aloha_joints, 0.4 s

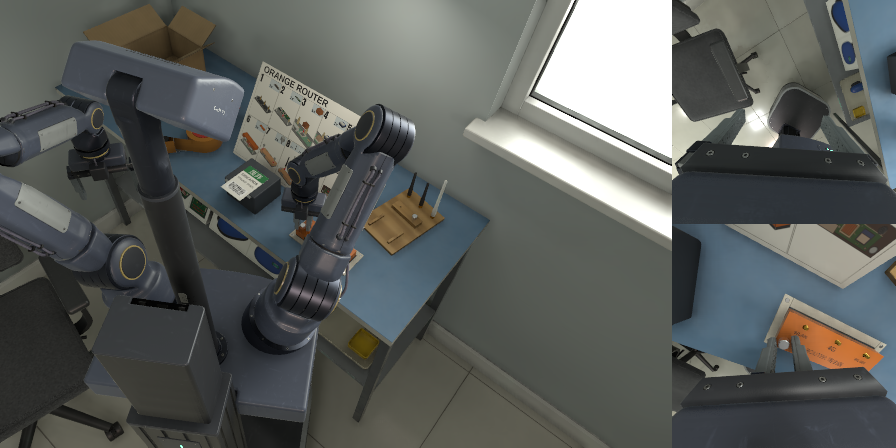R joints 3 36 15 120 -49 40 -125, 380 -149 45, 0 0 -100, -4 -100 0, 21. L joints -8 -11 -14 125 -25 66 29, 280 299 213, 0 0 -100, 41 -91 0, 110. Torso joints 486. Base. Camera -443 -239 1119, 62 0 -79, 11 -99 8
[-0.139, -0.195, -0.238, 2.189, -0.436, 1.144, 0.505, 1.00, 0.058, 0.628, 0.269, 2.099, -0.856, 0.692, -2.189, 0.19, 0.486, 0.000, 0.000, 0.000]

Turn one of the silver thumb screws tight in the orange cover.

[-0.139, -0.196, -0.237, 2.189, -0.436, 1.145, 0.506, 1.00, 0.067, 0.629, 0.278, 2.097, -0.858, 0.698, -2.229, 0.09, 0.486, 0.000, 0.000, 0.000]
